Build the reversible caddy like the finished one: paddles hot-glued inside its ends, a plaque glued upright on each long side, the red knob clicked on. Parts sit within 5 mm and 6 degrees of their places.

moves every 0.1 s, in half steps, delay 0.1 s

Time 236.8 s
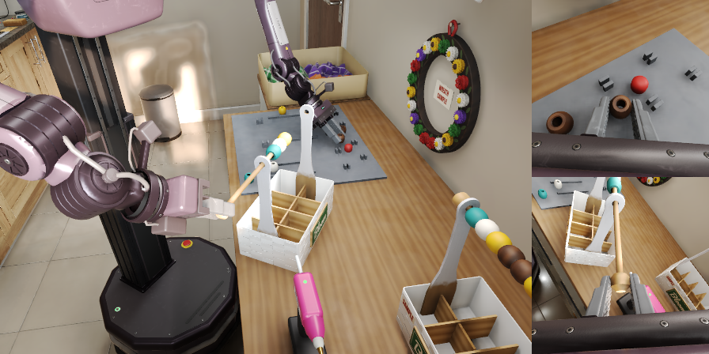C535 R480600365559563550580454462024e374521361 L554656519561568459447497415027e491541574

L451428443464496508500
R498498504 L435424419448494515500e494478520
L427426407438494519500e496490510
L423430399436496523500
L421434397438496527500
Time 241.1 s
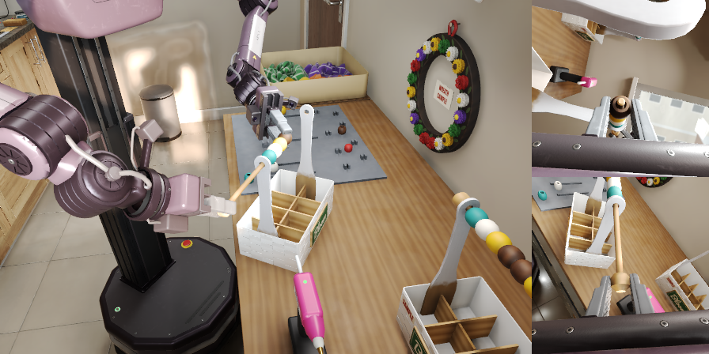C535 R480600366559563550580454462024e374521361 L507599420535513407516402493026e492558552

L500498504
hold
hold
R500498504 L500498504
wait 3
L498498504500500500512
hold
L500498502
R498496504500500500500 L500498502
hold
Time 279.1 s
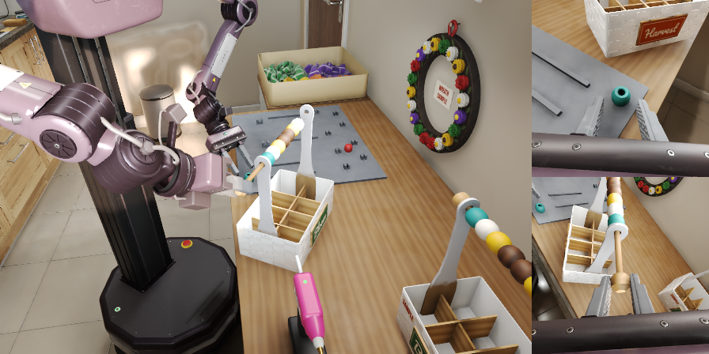C535 R486600379559562552581455462024e377523361 L479658476550557435421500439042e477565563

L512518480
L512514484
L508510490
L506506494
hold
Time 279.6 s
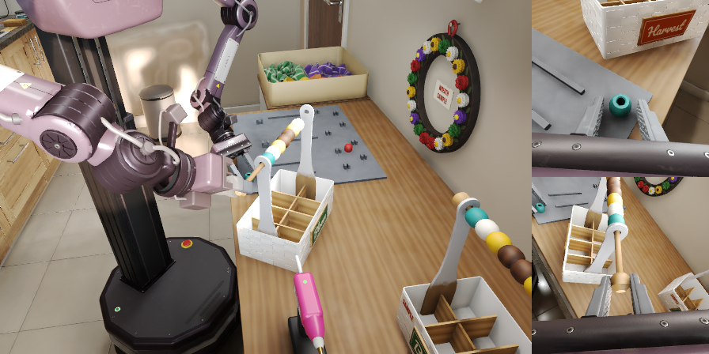C535 R486600379559562552581455462024e377523361 L482661472550558435421500439042e477567559

hold
L498498502500500500481
hold
hold
hold
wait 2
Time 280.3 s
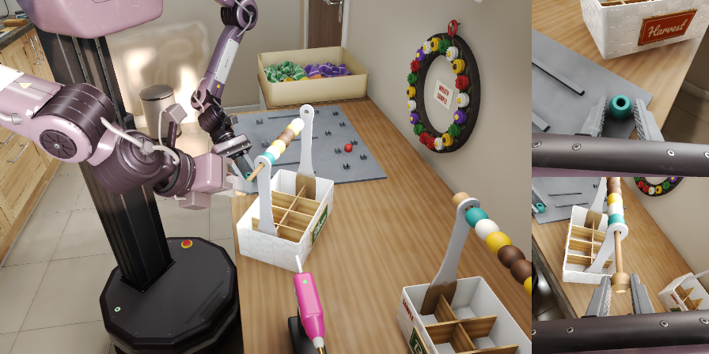C535 R486600379559562552581455462024e377523361 L482661472550558435421500439027e477567559

hold
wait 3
L500492502498500500500
L504480502
L520462504494496504500
L538444505488494510500
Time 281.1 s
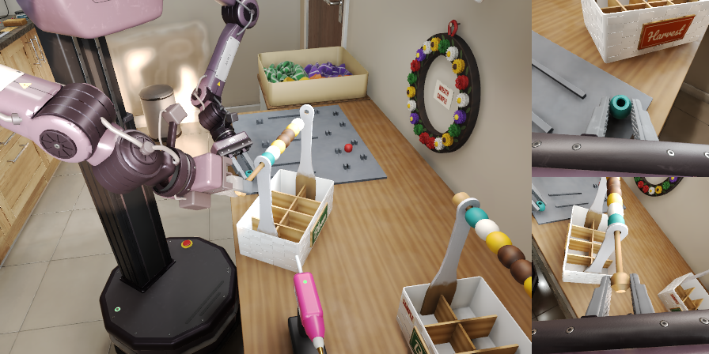C535 R486600379559562552581455462024e377523361 L485655473550557434422496438027e479564562

L556426507478492520500
L566412505468488532500e543420549
L560404499461484547500
L544400491453482557500
L526398476447478561500
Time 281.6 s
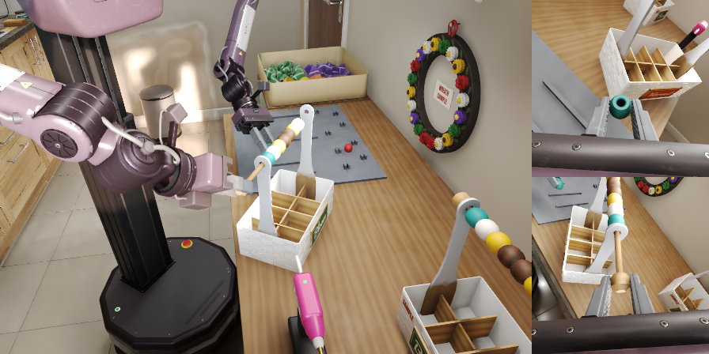C535 R486600379559562552581455462024e377523361 L500632472540551423440451437027e488543576

L513398460445474563500
L511400442443470559500
L515404428441466555500
L519412422441466551500e506540466
L521424428447470545500e505546458
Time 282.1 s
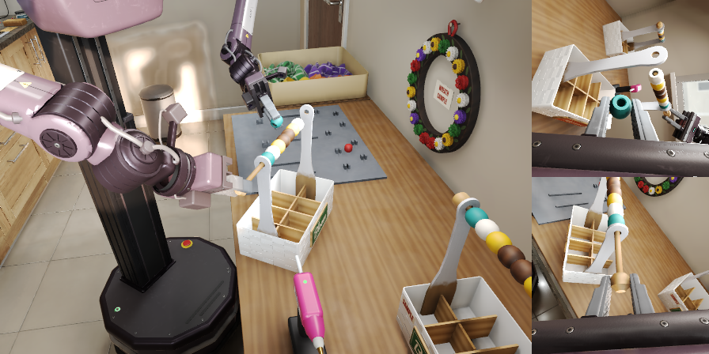C535 R486600379559562552581455462024e377523361 L504605455542526413496405470027e488543575

L519446446458478533500e502540464
L514470468472488520500
L506484488486494510500
L500494500
hold
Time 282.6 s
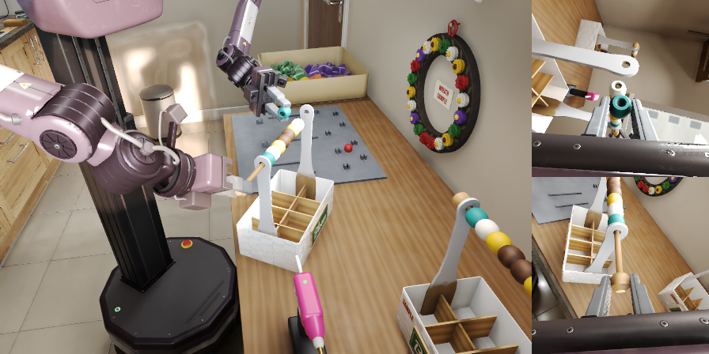C535 R486600379559562552581455462024e376523361 L508597446548514413516402493027e488550570

hold
L504500500
R498500502502500498500 L510502496
R498500502504500498500 L518502494
R498500502504500498500 L524502492502502498500
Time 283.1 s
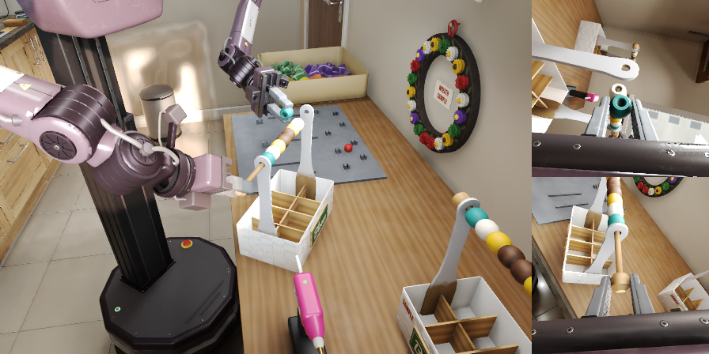C535 R486600379560561553580455461024e376523361 L511598445548514413516402492027e489550569

R500500502 L526502490
R500500502502500498500 L526504492
L522502494
R498498504 L516500496
R500496506 L508500498
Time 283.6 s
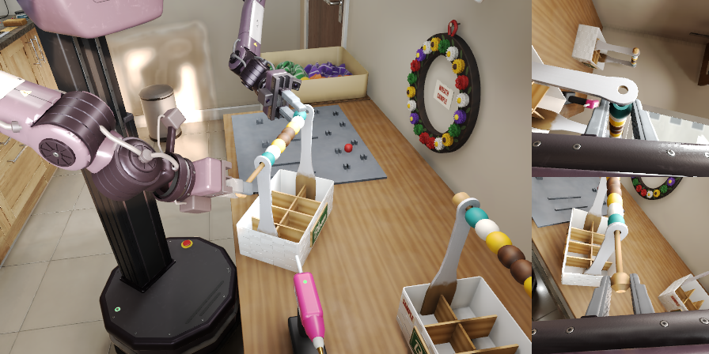C535 R486600379560559553580454461024e376524361 L517599442547515413515402491027e490550567

R500498508
R502498510 L500498502
R504498514
R506498518
R506498520
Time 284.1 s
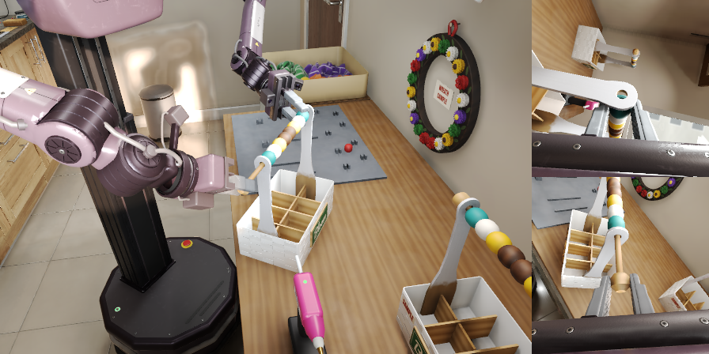C535 R488600382560559553580454461024e377524361 L517599442547515413515402491027e491550567

R508498524
R510496528
R510496528
R510498524
R506498520
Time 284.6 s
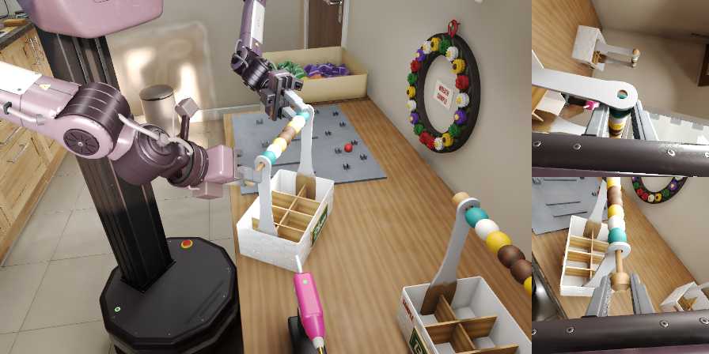C535 R491600389560559553580454461024e379525361 L517599442547515413515402491027e490550567

R504496514
R504498512
R504498514
R504498516
R506496516
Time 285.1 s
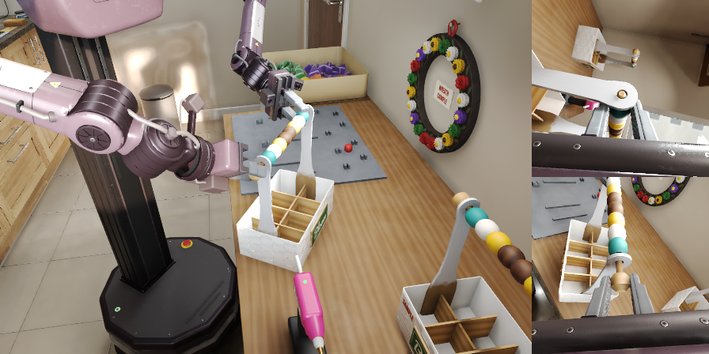C535 R492600392560560553580454461024e380526362 L517599442547515413515402491026e490550567

R504498514
R502498512
hold
hold
hold
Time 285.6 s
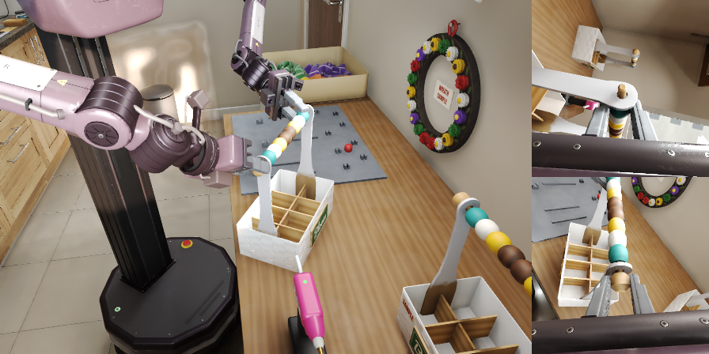C535 R493600394560559553580454461024e381527362 L517599442547515413515402491026e490550567

hold
hold
R498498500
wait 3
L498498502500500500512
hold
hold
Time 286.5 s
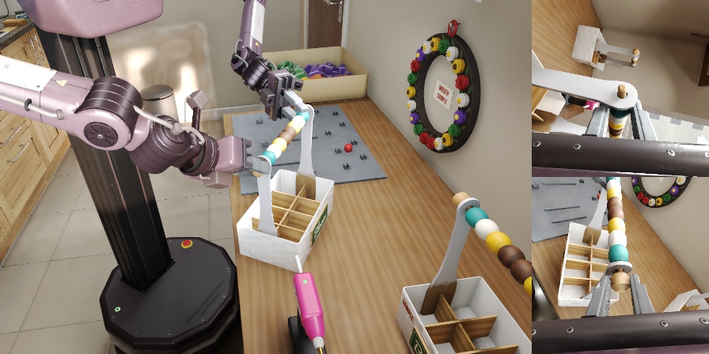C535 R493600394560559553580454461024e381527362 L517599442547515413515402491028e491550567

hold
R498498502
hold
L496498504
L490498508
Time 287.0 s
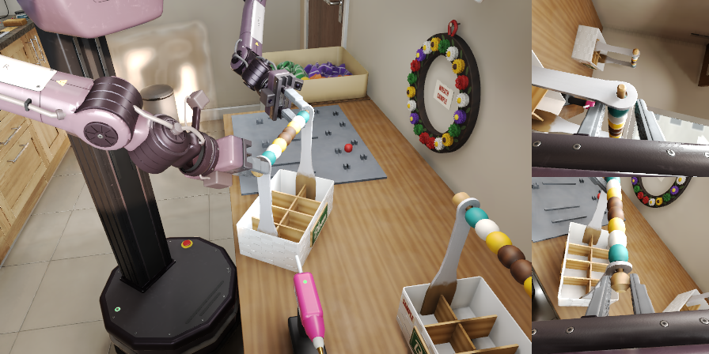C535 R493600393560560553580454461024e381527362 L517598443547515413515402491038e490549567

L482498522504500498500
L475500538508500498500
L473508558518500498500
L481522576532502498500
L499538584546504497500
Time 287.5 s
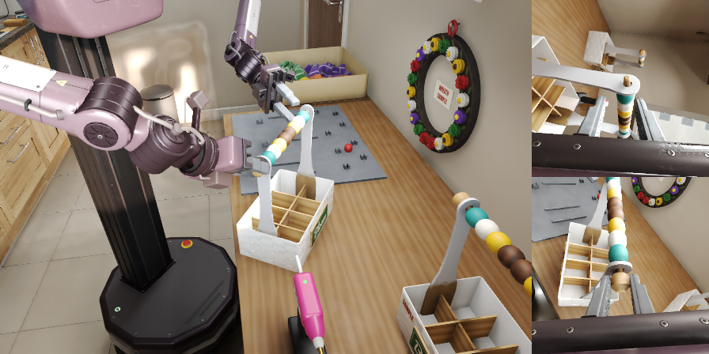C535 R493600394560559553580454461024e381527362 L512601455547527416513404476038e489542576

L519552586558510497500
L539562583566516499500
L557568579570522499500
L569570577572528499500
L573568577570532499500
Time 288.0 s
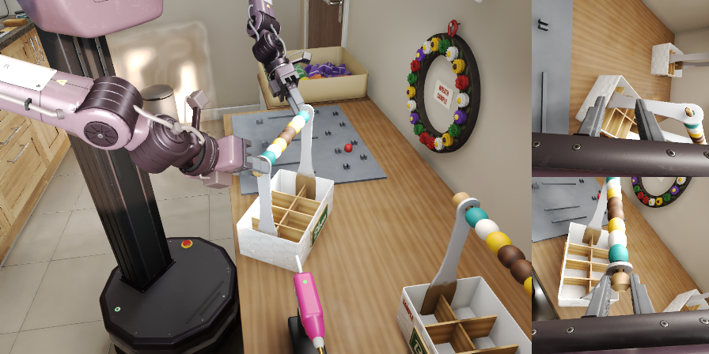C535 R493600394560560553580454461024e381527362 L527620480535576445499441419038e490526583

L575566575564534499500e537506457
L575566575560536499500
L571566575556534499500
L567570577550532499500
L561570573540526499500
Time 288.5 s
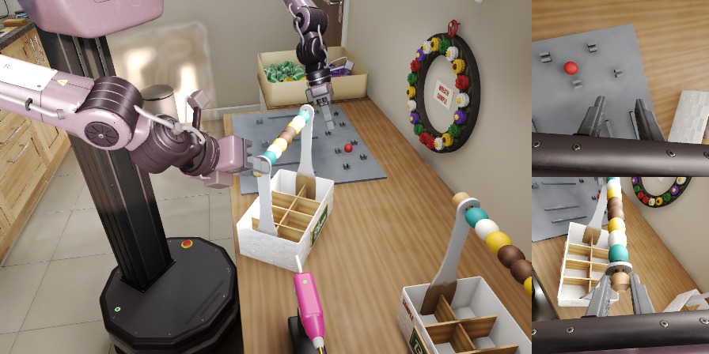C535 R493600394560560553580454461024e381527362 L546638499524595478471485405038e499530570

L553570567528520502500
L541560553518512500500
L525542538510504498500
L512522522
L504508508
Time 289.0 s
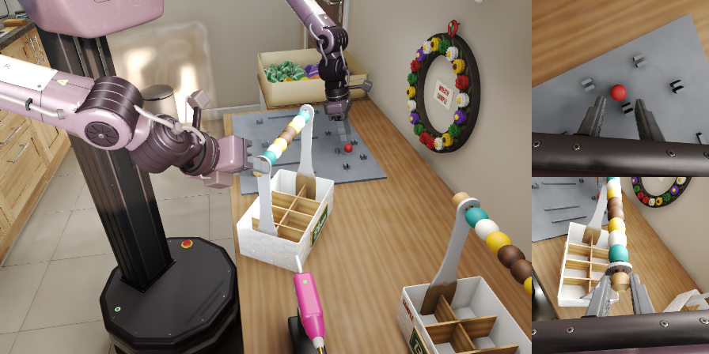C535 R493600394560560553580454461024e381527362 L557652511522597491462500408038e502536561

L498500502500500500500
hold
hold
L500506498
R498498502 L502514496
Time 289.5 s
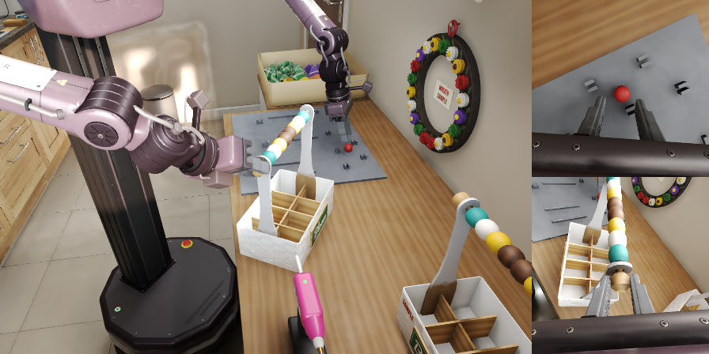C535 R493600394560560553580454461024e381527362 L557653511522597491462500408038e502537561

R498498504 L502522496
L504528496
R498498502 L504528496
L502522496
L502516498
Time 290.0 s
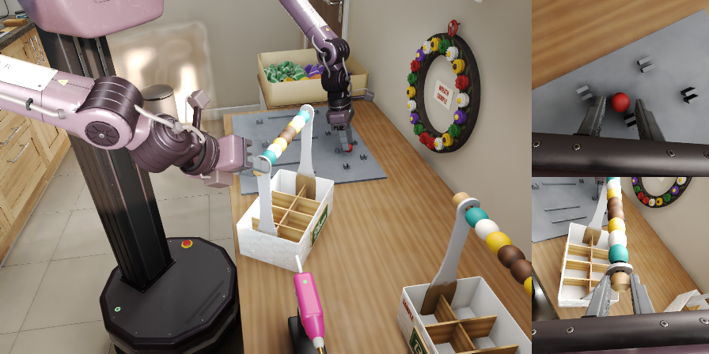C535 R493600394560560553580454461024e381527362 L558660510522597491462500408038e502541555

L500510500
hold
L498500500
L498498500500500500475
hold
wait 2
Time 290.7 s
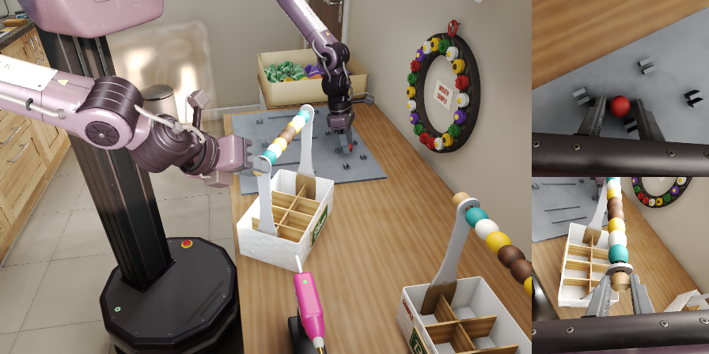C535 R493600394560560553580454461024e381527362 L559662510522597491462500408038e502542554

hold
hold
hold
hold
L498490500
L496480498496500500500
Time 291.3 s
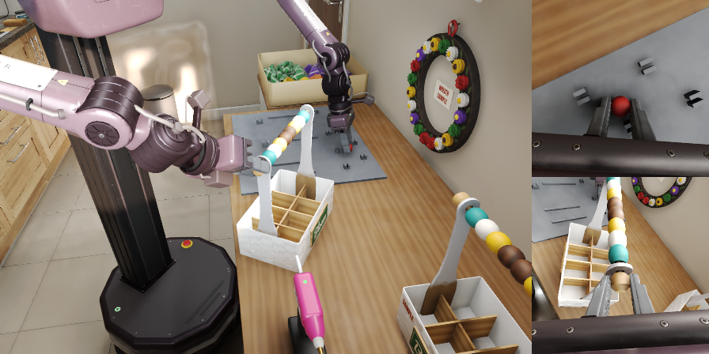C535 R493600394560560553580454461024e381527362 L559662510522597491462500408024e502542554

L490460484486500504500
L480442468472500508500
L463426447452498515500
L449414429434498523500
L439406419426498529500
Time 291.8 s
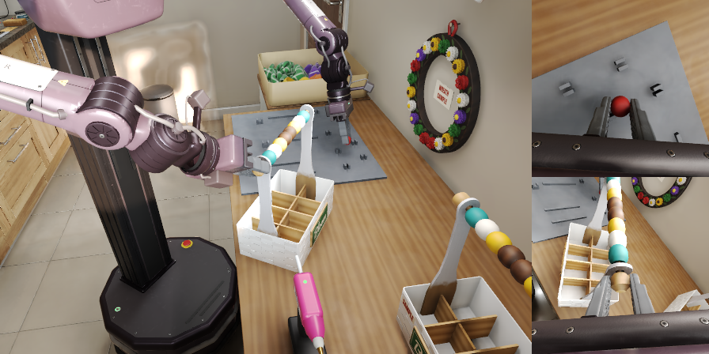C535 R493600394560560553580454461024e381527362 L553647500514592464464471411024e499535568

L435404415422500531500
L433404413424502529500
L431402415428502529500e482508516
L431402419432504529500
L431404423436508527500
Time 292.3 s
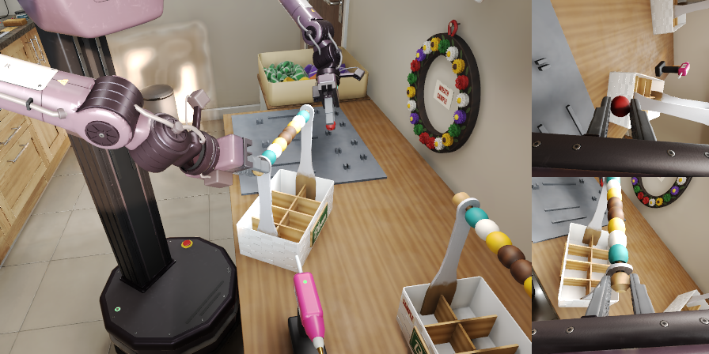C535 R493600394560560553580454461024e381527362 L533618475491543410483411459024e493535576

L433410429442508525500
L439418439450508523500
L451438455464508516500
L468462472478506510500
L484482486488502504500
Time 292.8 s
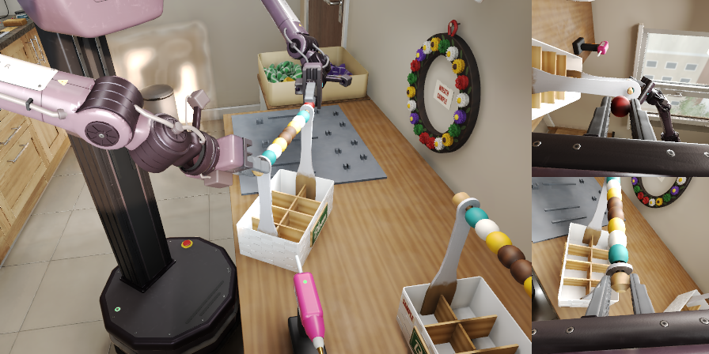C535 R493600394560560553580454461024e381527362 L520599460480503402499400497024e489543574

hold
hold
hold
L502498496
L508500492
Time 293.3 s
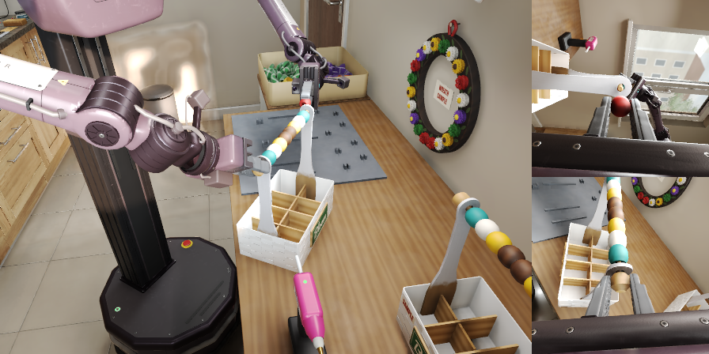C535 R493600394560560553580454461024e381527362 L520598459480501402499400499024e489544574

L514500486
L514500484500502502500
L508500484
L500500486500500500500
R498498502 L496498490
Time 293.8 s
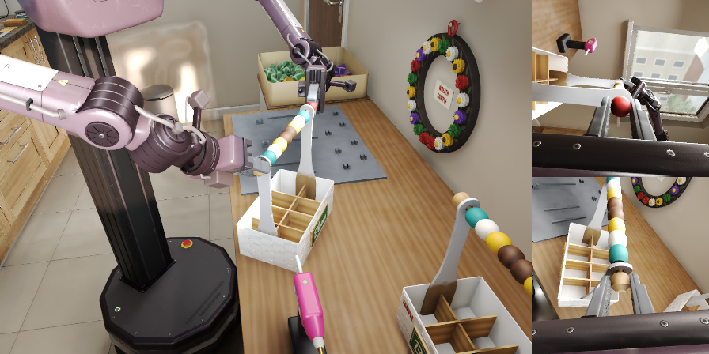C535 R493600394560559553580454461024e381527362 L523599455479501402500400499024e491546570

L494498490
L494498492
L496498496
hold
hold
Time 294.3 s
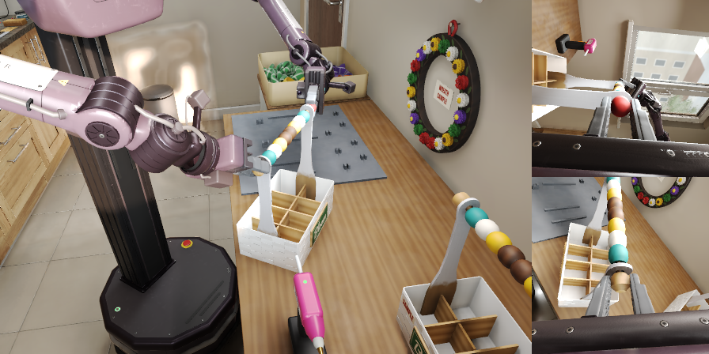C535 R493600394560559553580454461024e381527362 L522599453479501402500400499024e491547569

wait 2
L496498500
R498498502 L496500498
R500498504 L496500496
R500498508 L496498494
R502498512 L494498492
R504498514 L492498488
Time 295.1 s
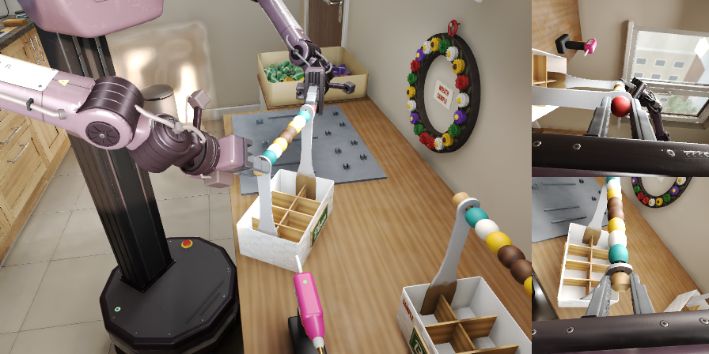C535 R493600394560560553580454461024e381527362 L522599453480501402500400499024e491547569

R506498518 L490498486
R506498520502498500500
L488498486
hold
hold
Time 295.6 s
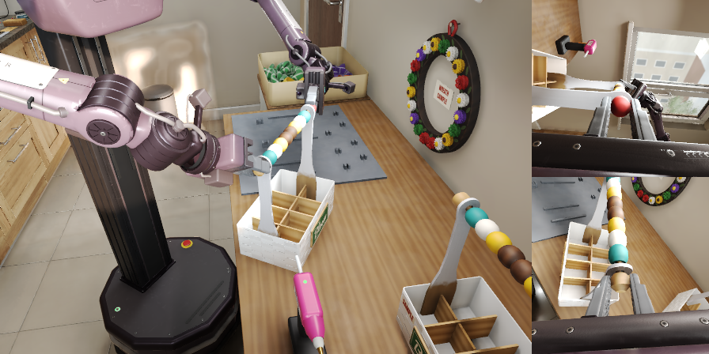C535 R494600394560560552580455460024e381527362 L522599452480501402500400499024e491547569

R504498518 L490498488
R502498516 L490498492
R500498510 L492498496
R498498504 L496498500
R496498502 L496498502
R496498498 L496498504
L498498504
hold
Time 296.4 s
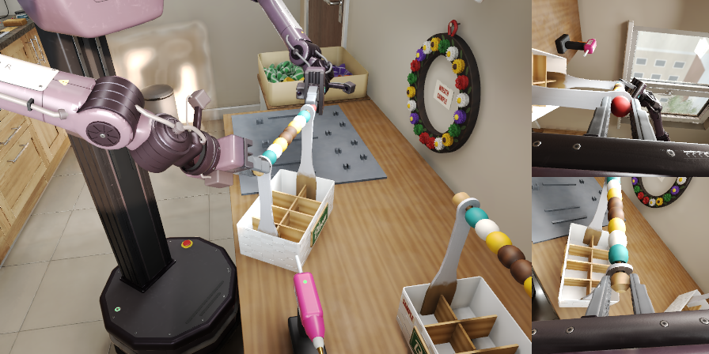C535 R493600394560559554580455461024e381527362 L521599453479501402500400499024e491547569

hold
R496498498500500500517 L500500504500500500516
hold
hold
hold
L498498502
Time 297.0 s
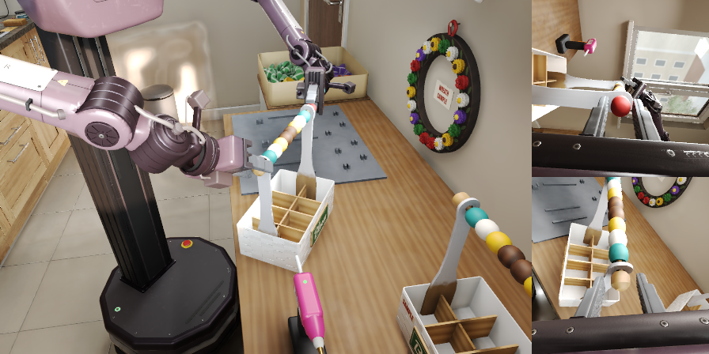C535 R493600394560560554580455461041e381527362 L522599453479501402500400499040e491547569

hold
R496496500 L498498506
R490490494 L500498514
R482480486 L502494528
R470470474 L503486542
R459460461 L503470556
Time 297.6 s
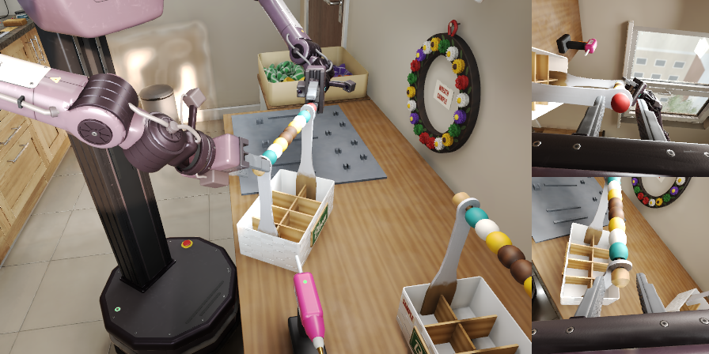C535 R491597391560559554580455461041e376524361 L523598457479501402500400499040e490544573

R451450451 L501452566
R445448445 L499444564
R445448445 L499446554
R455456451 L499458538
R470468464 L498478522
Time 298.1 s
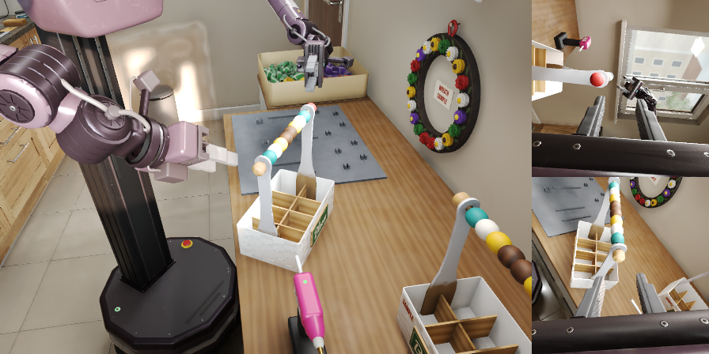C535 R477584377560559553580454461041e363517362 L523585473480501402500400499040e486531584

R482484480 L500492508
L500498502
R498498500
L498498502
hold
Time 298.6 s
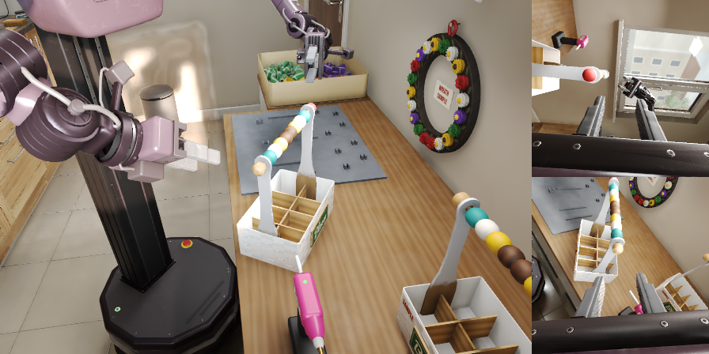C535 R474581373560559554580455461041e362516362 L523584475479501402500400499040e486530585

hold
hold
L496498502
hold
R498498502
hold
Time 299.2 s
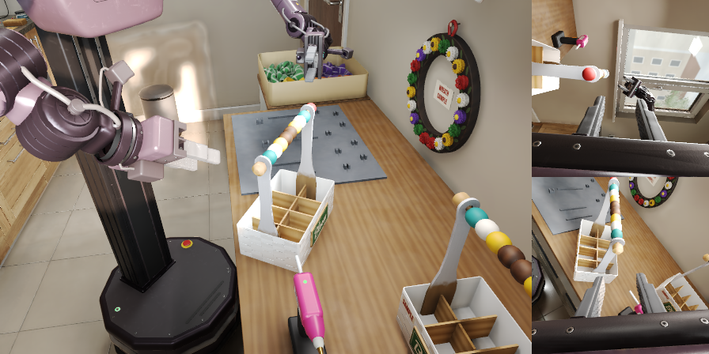C535 R474581373560559554580455461041e362516362 L523584475479501402500400499040e486530585

hold
hold
hold
hold
hold
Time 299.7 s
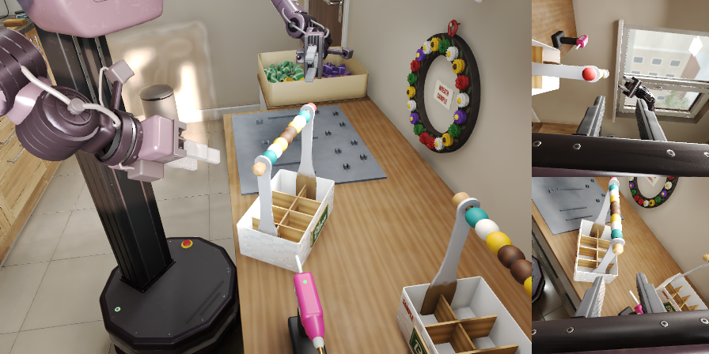C535 R474581373560559554580455461041e362516362 L523584475479501402500400499040e486530585

done
